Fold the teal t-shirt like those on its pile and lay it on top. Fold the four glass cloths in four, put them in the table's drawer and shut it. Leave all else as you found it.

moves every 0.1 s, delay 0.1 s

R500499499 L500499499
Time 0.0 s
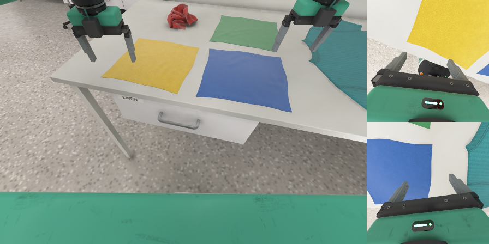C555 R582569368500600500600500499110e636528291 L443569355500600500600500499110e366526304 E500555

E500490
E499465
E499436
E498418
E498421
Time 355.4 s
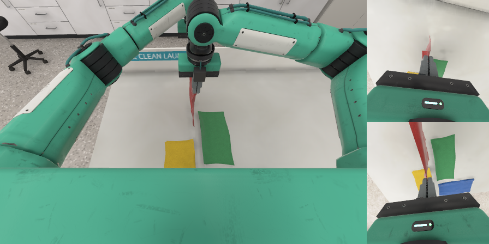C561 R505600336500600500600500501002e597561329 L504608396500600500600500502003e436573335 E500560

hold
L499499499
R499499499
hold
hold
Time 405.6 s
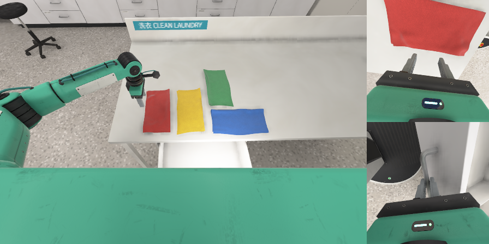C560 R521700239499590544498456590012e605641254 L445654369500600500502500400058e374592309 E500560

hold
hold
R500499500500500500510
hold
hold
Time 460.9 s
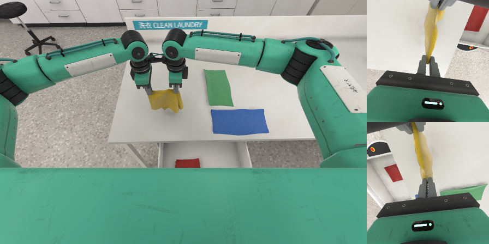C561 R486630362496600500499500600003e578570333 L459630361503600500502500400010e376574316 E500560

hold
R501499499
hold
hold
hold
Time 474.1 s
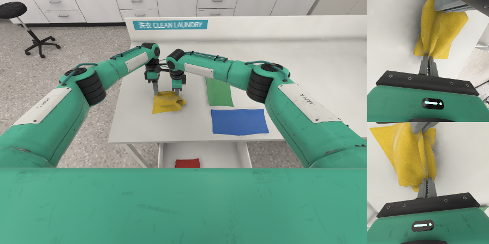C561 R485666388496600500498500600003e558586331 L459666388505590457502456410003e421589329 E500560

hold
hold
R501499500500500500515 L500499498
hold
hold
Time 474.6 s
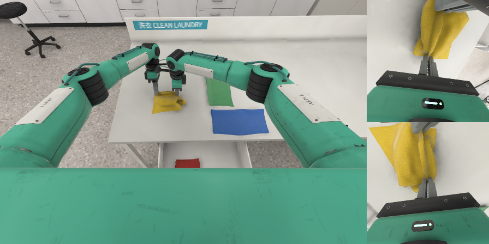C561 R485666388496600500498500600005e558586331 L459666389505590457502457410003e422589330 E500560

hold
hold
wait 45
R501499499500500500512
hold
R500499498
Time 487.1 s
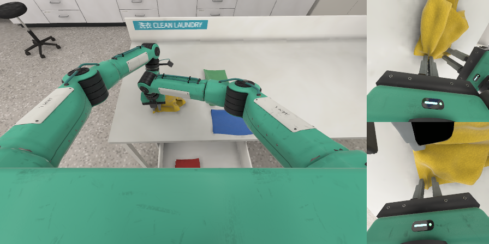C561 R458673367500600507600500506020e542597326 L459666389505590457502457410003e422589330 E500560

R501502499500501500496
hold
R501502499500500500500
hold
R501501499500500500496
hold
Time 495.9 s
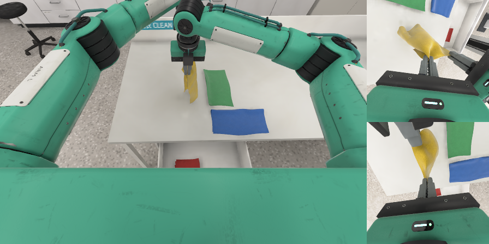C561 R497609367500599513600500502003e587567331 L497605389501593463502463407003e440559336 E500560

R478517500 L477518498
R478517500 L477517499
R477517500 L477518499
R476518500 L476518499
R477518499 L476517499
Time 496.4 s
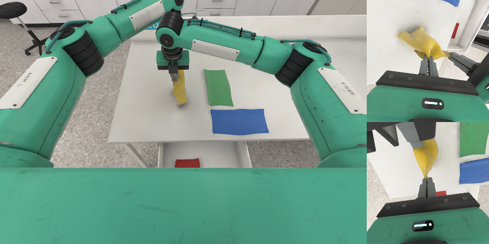C561 R484619367500599513600500501003e575572333 L484615390501593463502463407003e427564336 E500560

R477517499 L477517499
R477517499 L477517499
R477517499 L477516499
R476516500 L476517499e488506497
R476515500 L476516499
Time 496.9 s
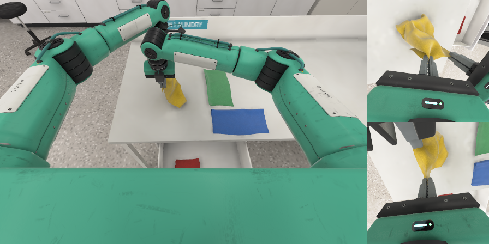C561 R471629367500599513600500501003e562577334 L471625390501593463502463407003e417570334 E500560

R477515499 L476516499
R477516499e474505498 L476516499
R477516500 L477515499
R478514500 L478514499
R482511499 L482511499
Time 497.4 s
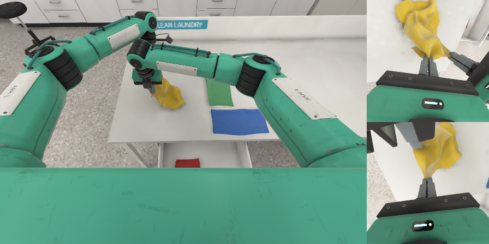C561 R459638368500599513600500502003e549581333 L459634390501593463502463407003e408574331 E500560

R488507498 L488507498
R495503498 L495503498
R500500499
hold
hold
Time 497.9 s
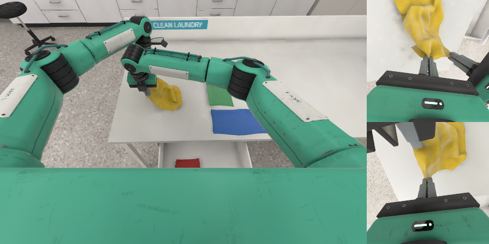C561 R453642368500599514600500502003e542583331 L453638390501593463502463407003e405576330 E500560

hold
hold
hold
hold
hold
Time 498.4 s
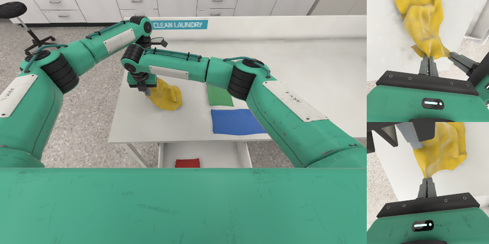C561 R453642368500599514600500502003e542583331 L453638390501593463502463407003e405576330 E500560

hold
hold
hold
hold
R501528467 L501528467e480516490
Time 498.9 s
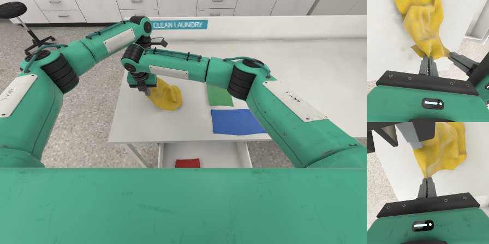C561 R453642368500599514600500502003e542583331 L453638390501593463502463407003e405576330 E500560

R502556436 L502556436e459532476
R501559428 L500559427e461534473
R501547437 L501546436
R502533458 L502533457
R502519480e498511494 L503520479
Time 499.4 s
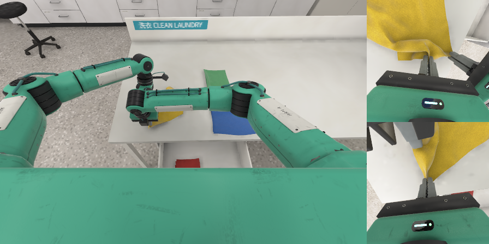C561 R453665340499599514600500502003e547598326 L453661363501593464502464407003e388588320 E500560

R501508493e497502499 L502509493
hold
hold
hold
R501499499
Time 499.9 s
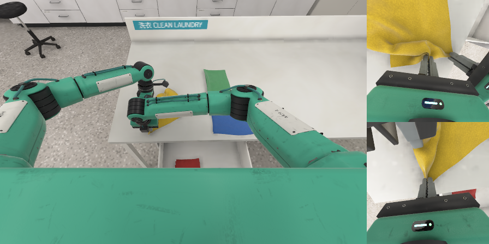C561 R453670335500599513600500502003e546601324 L453667358501593463502463407003e387591317 E500560

L501499498
L501499499500501500515
hold
L501499499500500500500
hold
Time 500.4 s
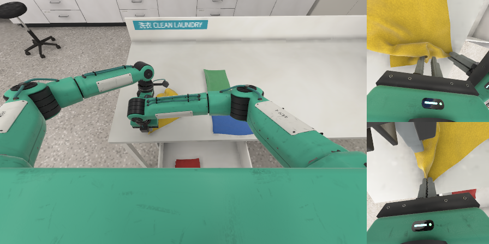C561 R453670335499599514600500502003e546601324 L453667358501593463501463407018e387591317 E500560

L500499499500500500512
hold
L501499499
hold
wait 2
L501491501
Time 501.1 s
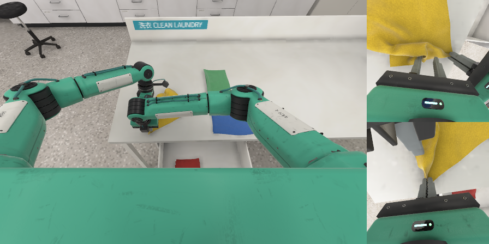C561 R453670335499599514600500502003e546601324 L453667358501593463501463407030e387591317 E500560

L501483504
L500478507501499500500
L500479508501498501500
L500486510502493502500
L501494511504488504500
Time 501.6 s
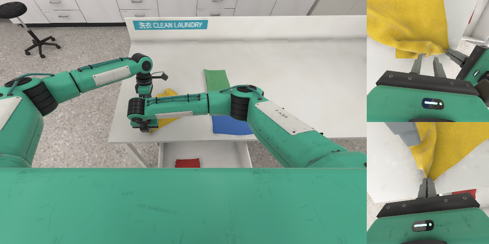C561 R453670335499599514600500502003e546601324 L453658362501593464504464407030e386588318 E500560

L500498512505485505500e502495503
L499498512505485504503
L498498511505485504500
L499499511505485505500
L499499510505485505500
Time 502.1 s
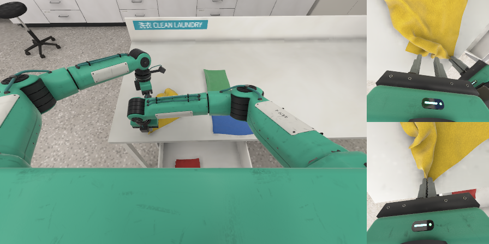C561 R453670335499599514600500502003e546601324 L452657368502596473533474409033e386586319 E500560

L499499509505485504500
L499499508505484504500
L499499507505484505500
L499499505505484504500
L500499504504484502500
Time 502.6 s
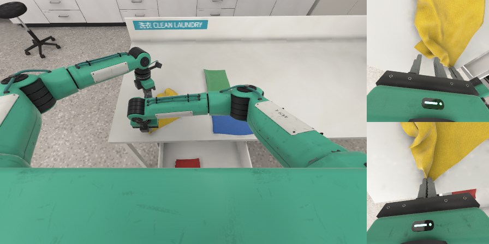C561 R453670335499599514600500502003e546601324 L452657373501598482558485420033e386585319 E500560

L500499503503484501500
L500500503503484501500e500499500
L500500503503484502500
L501500504503484502500
L501501503503484501500
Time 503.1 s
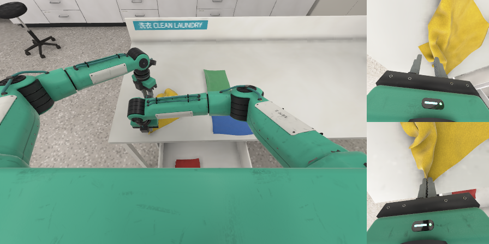C561 R453671335499599514600500502003e546601324 L451658376502599488581492441033e384586318 E500560

L500501503503484501500
L500501502503483502500
L501502502503483502500
L501502501503484501500
L500502501503484501500
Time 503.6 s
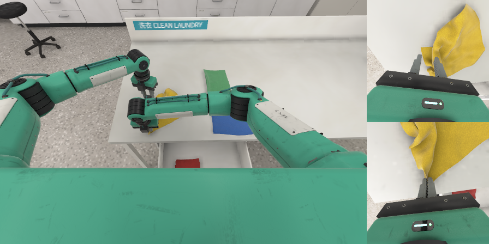C561 R453671335499599514600500502003e546601324 L451660378502600495596497473033e384588317 E500560

L500502501503484502500
L500502501503484502500e502501501
L501501500502488501500
L501500500502492501500
L501500499501496501500
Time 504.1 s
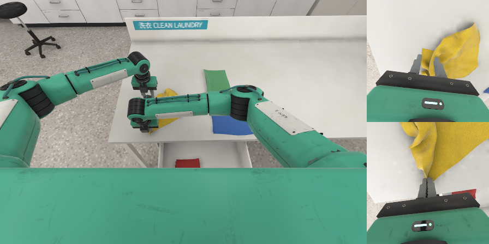C561 R453671335499599514600500502003e546601324 L451661379500600500600500500033e383589316 E500560

L501499499500499500500
hold
hold
L498503498500500500490
L496507497500500500475
L496511497
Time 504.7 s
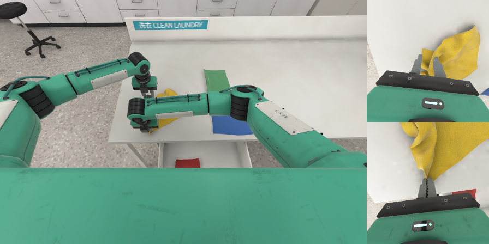C561 R453671335499599514600500502003e546601324 L450662379500600500600500502023e383589316 E500560

L497514497500500500494
L499515497
L500515498
L501512498
L501508498
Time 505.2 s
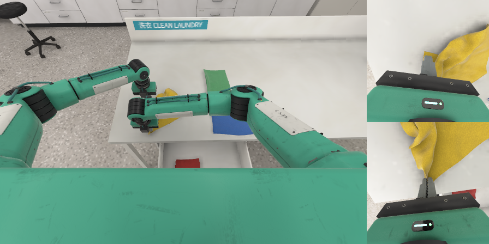C561 R453671335499599514600500502003e546601324 L449670378500600500600500502000e384593315 E500560

L501503499
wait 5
L501498499
hold
hold
hold
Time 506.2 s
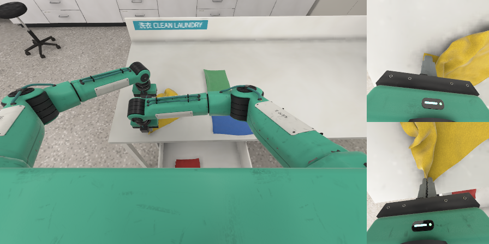C561 R453671335499599514600500502003e546601324 L449672378500600500600500502000e384594314 E500560

hold
L501501499
L501502499
L501501499
L500501499
hold
hold
L501502499
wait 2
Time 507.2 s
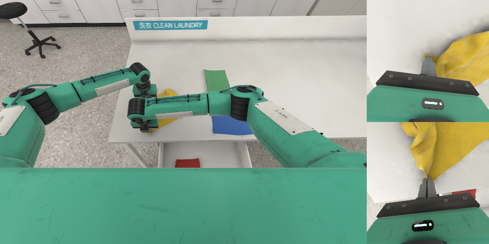C561 R453671335499599514600500502003e546601324 L449673378500600500600500502000e384594314 E500560

L500501499
L499501502
L498502505
L498501508
L497501510
L496501512
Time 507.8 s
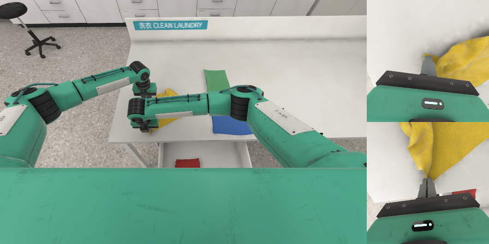C560 R453671335499599514600500502003e546601325 L448673380500600500600500502000e385594315 E500560

L496501512
L496501512
L496501512500501501500
L496501512
L496501511
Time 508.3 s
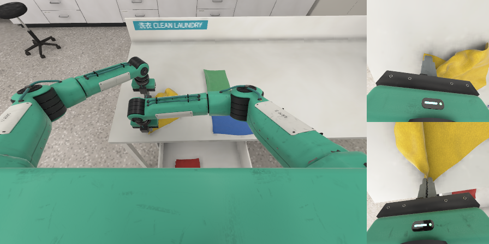C561 R453671335499599514600500502003e546601324 L446673388500600499600500501000e389594317 E500560

L496501511
L496501511
L498502508
L499502505
L499501503
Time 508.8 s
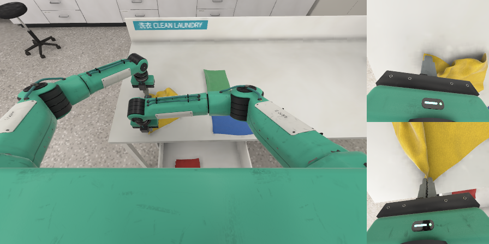C561 R453671335499599514600500502003e546601324 L444673393500600499600500501000e393594319 E500560

hold
hold
hold
L500497499
L500494499501499500510
L501490499
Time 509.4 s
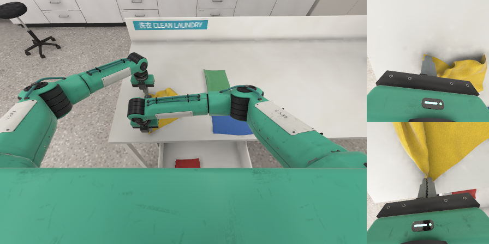C561 R453671335499599514600500502003e546601324 L444672394500600500600500501000e393593320 E500560

L502488498500500500524
L506488497500500500500
L509490496500500500509
L509492496
L508495496
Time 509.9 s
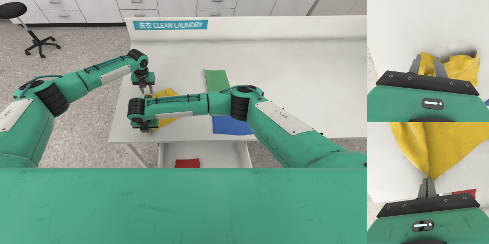C561 R453671335499599514600500502003e546601324 L446667393500600500600500502036e392592320 E500560

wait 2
L501499499
hold
L501499499
L501502498501502500500
L500505496501504500500
